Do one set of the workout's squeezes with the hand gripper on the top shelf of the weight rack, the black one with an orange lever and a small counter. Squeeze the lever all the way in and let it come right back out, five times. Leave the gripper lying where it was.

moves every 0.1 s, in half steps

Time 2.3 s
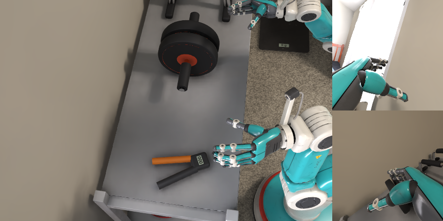C562 R530676405418513445444501583063t510492581i514569582m503570583r492570580l481569568e604712413 L511641309407512534535538585063t510508581i514431582m503430583r492430580l481431568e555696303

R502498500 L502498500t500499500i500501500m500501500r500501500l500501500
R500502496508498502500 L498506500492504500500t500488501i500512501m500512500r500512500l500509504
R496506488520494507500 L490516502478508499500t500486501i500513501
R491510482530488509500 L482526503466512497500t500487500i500512500m500512500r500511500l500508503
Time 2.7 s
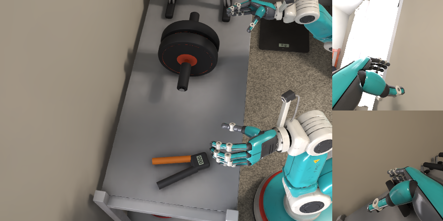C562 R529677403419516443442491581063t510492581i514569582m503570583r492570580l481569568e605712413 L510643310408516536539547579045t510496583i514442583m503441583r492440580l481439571e557697301

R489512478538486511500 L476534505458514497500t500496500i500501500m500501500
R487514476542484513500 L474538507454516497500t501482497i500509499m500506499r500504500l500504501
R485514476544484513500 L474538507452518497500t500492500i500503500m500502500
R485514476544484513500 L476538507450518497500t501482496i500509499m500506499
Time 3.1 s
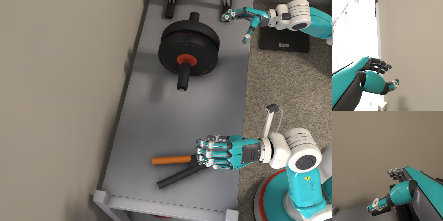C562 R525680398424526441435463567063t510492581i514569582m503570583r492570580l481569568e606710416 L504652312413531539549569554026t510483582i514449583m503446582r492445580l481444572e563700291

R487514476546484513500 L476540507450518495500t500508501i500497500m500501500
R487516476546484513500 L476540509450518495500i500497500
R487514476544484513500 L476540509450518497500
R485514476544484513500 L478542511450518497500
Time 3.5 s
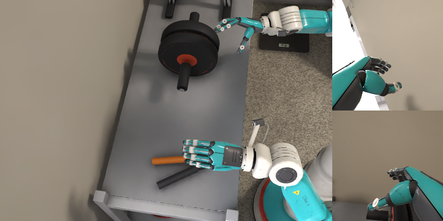C562 R522684393428539443434438542063t510492581i514569582m503570583r492570580l481569568e605706421 L498661314419548535556581518034t510491582i514447583m503447582r492445580l481444572e567697282

R485514476546482513500 L478542511452518497500
R487514474544482513500 L478542511452518497500
R487514474544484513500 L480542509450518497500
R487516474546484513500 L482542509450518497500
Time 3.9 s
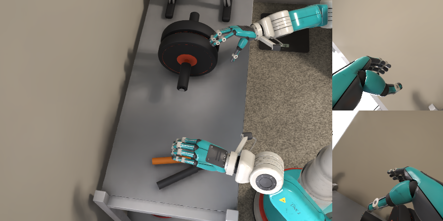C562 R518687387430550449437423510063t510492581i514569582m503570583r492570580l481569568e600701426 L493671316425561525558579481035t510492582i514446583m503447582r492445580l481444572e568690275

R487516476546484513500 L482544509450518495500
R487514476544484511500 L482544511450518495500
R487514474544484511500 L482544511452518497500
R487514474544484513500 L482544511452518497500
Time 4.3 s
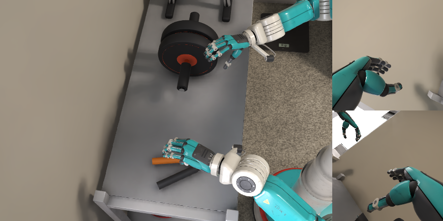C562 R515691382431559459445420477063t510492581i514569582m503570583r492570580l481569568e594694429 L488681317429570511555564447035t510492582i514446583m503447582r492445580l481444572e565683274

R489514474544484513500 L482544513450518497500
R489516474546484513500 L484544514450518497500
R487516474546482513500 L484546514450518497500
R487514474544482513500 L484546514450518497500
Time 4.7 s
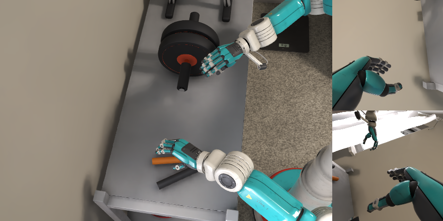C562 R511695377429564471458428445063t510492581i514569582m503570583r492570580l481569568e586687430 L484691320432573494548538421035t510492582i514446583m503447582r492445580l481444572e560680277

R489514474542484513500 L484546514450518497500
R491514476540486511500 L486542512454518497500
R493512480536488509500 L488538510460516497500
R494510484530490509500 L492532508466512497500
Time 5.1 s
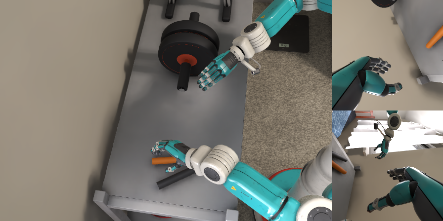C562 R508698372426565482470444423063t510492581i514569582m503570583r492570580l481569568e579680428 L480700321432570479538510408035t510492582i514446583m503447582r492445580l481444572e555679283

R496508486522490507500 L494524508474508497500
R498504490514494504500 L498514506484506500500
hold
hold
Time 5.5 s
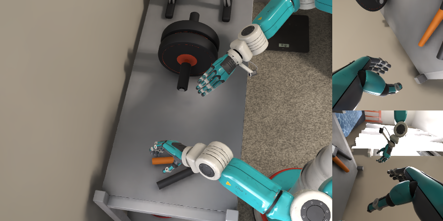C562 R507699371425564485474450417063t510492581i514569582m503570583r492570580l481569568e577677427 L479703322431568475534500406035t510492582i514446583m503447582r492445580l481444572e553679286

hold
R504500500
hold
L508498500
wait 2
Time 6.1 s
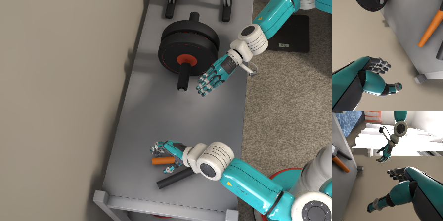C562 R507699371425564484474450418063t510492581i514569582m503570583r492570580l481569568e577678427 L479703322431568475535500406035t510492582i514446583m503447582r492445580l481444572e553679285

hold
hold
R502508500e494504498 L504506502e496508506
R504522500e494520498 L504520502e496526508
R504536500e496538498 L504536500e496546508
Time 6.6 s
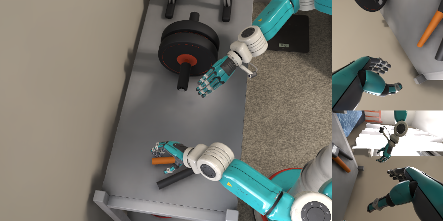C562 R507701371425564484474450418063t510492581i514569582m503570583r492570580l481569568e576680427 L479705322431568475535500406035t510492582i514446583m503447582r492445580l481444572e553681285

R502546500e496550498 L504548500e498556508
R502552500e496556496 L504554500e498560510
R504548500e496550498 L504546500e496554508
R504544500e496546498 L504542500e496550506
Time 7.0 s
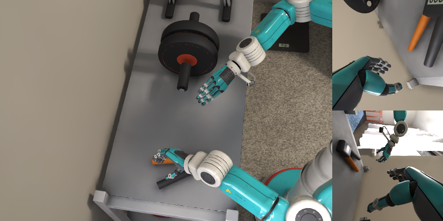C562 R507712371425564484474450418063t510492581i514569582m503570583r492570580l481569568e577691427 L479716322431568475535500406035t510492582i514446583m503447582r492445580l481444572e553693286

R504542498e494544498 L504540500e496548506
R504540498e494542498 L504540502e496546506
R504538500e496542500 L504538502e496546506
R502538502e496544500 L504538500e496546506
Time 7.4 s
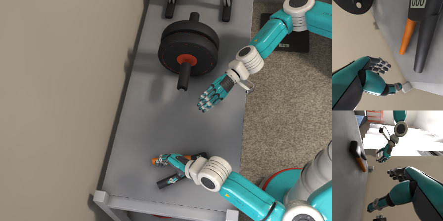C562 R507721371425564484474450418063t510492581i514569582m503570583r492570580l481569568e576700427 L479725322431568475534500406035t510492582i514446583m503447582r492445580l481444572e553703286

R502538500e496544498 L504538500e496548506
R504536500e494542500 L504534500e496546506
R504524500e494534502 L504524500e494542506
R504510500e494520502 Le494526506
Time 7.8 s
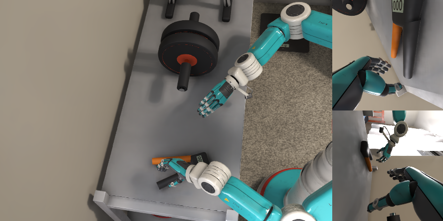C562 R507728371425564484474450418063t510492581i514569582m503570583r492570580l481569568e576709428 L479732322431568475535500406035t510492582i514446583m503447582r492445580l481444572e553713286

Re496504500
hold
hold
hold
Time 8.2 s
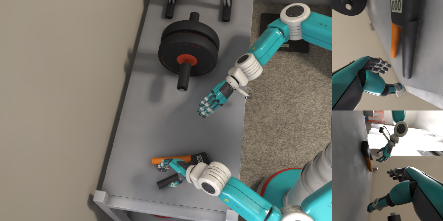C562 R507728371425564484474450418063t510492581i514569582m503570583r492570580l481569568e576710428 L479732322431568475535500406035t510492582i514446583m503447582r492445580l481444572e553714286

hold
L506518502
L506534504
L506536504498502500500
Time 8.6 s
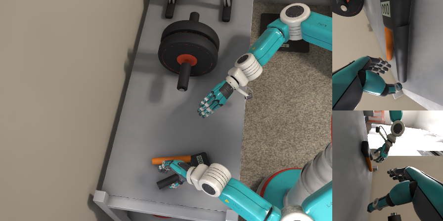C562 R507729371425564484474450418063t510492581i514569582m503570583r492570580l481569568e576710428 L479737323431568475534500406035t510492582i514446583m503447582r492445580l481444572e553716286

L504532500
L504524500500500500500
L504516500
L504508500
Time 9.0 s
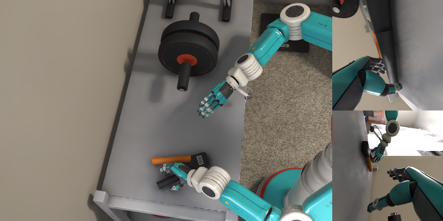C562 R507729371425564484474450418063t510492581i514569582m503570583r492570580l481569568e576710428 L479742323431568475534500406035t510492582i514446583m503447582r492445580l481444572e554718287

hold
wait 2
Lt500495500i500505500m500504501r500505500l501504500
hold
Lt500495500i500505500m500505500r500505500
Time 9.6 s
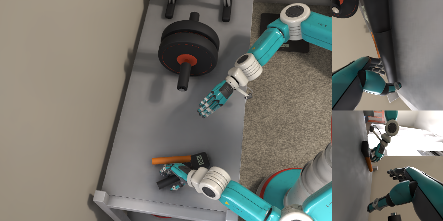C562 R507729371425564484474450418063t510492581i514569582m503570583r492570580l481569568e576710428 L480742323431568475534500406029t510489582i514450583m503449583r492449580l482447572e554718287

Lt500495500i500505500m500506500r500505500l500503500
Lt500495500i500505500m500506500r500505500l500503500
Lt500495500i500505500m500505500r500505500l500503500
Lt499495500i500506500m500506500r500505500l500503500
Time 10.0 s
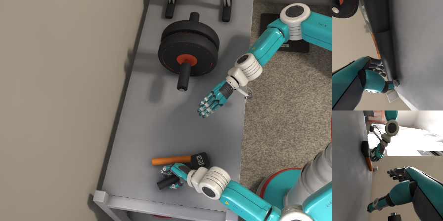C562 R507729371425564484474450418063t510492581i514569582m503570583r492570580l481569568e576710428 L480742323431568475534500406019t510484583i514455583m503455583r492455580l482450572e554718287

Lt500494498i500503499m500502499r500506500l500509500
Lt501486495i500506498m500503498r500505500
Lt502478491i499510496m500505497
Lt502478491i499511496m500507497
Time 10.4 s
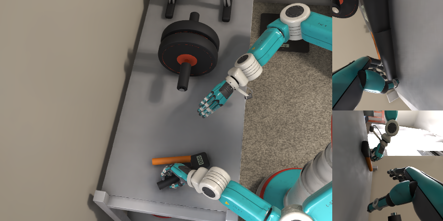C562 R507729371425564484474450418063t510492581i514569582m503570583r492570580l481569568e576710428 L479742323431568475534500406017t511482582i514455583m502455583r492461580l482459572e554718287

L504500502t502480492i499512496r500501500l500502500
L506500504500502500500i500513496m501508497
L512500506500506500500r500504499
L518500511500510500500
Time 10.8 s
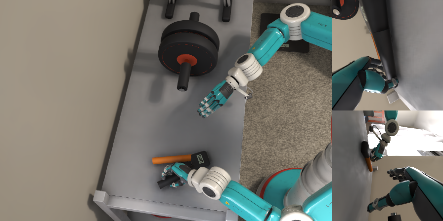C562 R507729371425564484474450418063t510492581i514569582m503570583r492570580l481569568e576710428 L480742323431568476532500405016t511481582i514455583m503455583r492461581l482461572e555718286

L524500515500516500500
L529500519500520500500t501480492i499512496r501502499
L533500523500524500500
L535500525500526500500
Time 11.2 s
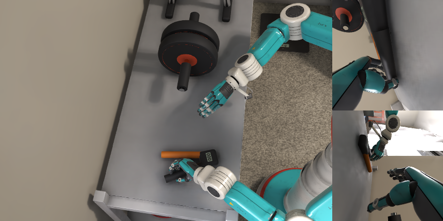C562 R507729371425564484474450418063t510492581i514569582m503570583r492570580l481569568e576710428 L485742327428568486519500402016t511482582i514456583m503456583r492462580l482461572e556718284

L537500527500528498500
L539500527500528498500
L539500527500528500500
L537500525500526500500
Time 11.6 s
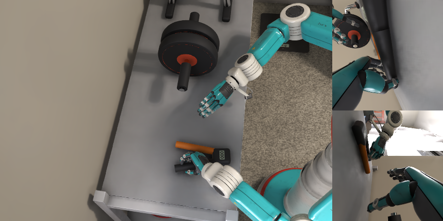C562 R507729371425564484474450418063t510492581i514569582m503570583r492570580l481569568e576710428 L493742333427568501499500400016t511482582i514456583m503456583r492461580l482461572e558717281

L533500523500522500500
L527500521500518500500
L522500517500514500500
L516500510500510500500
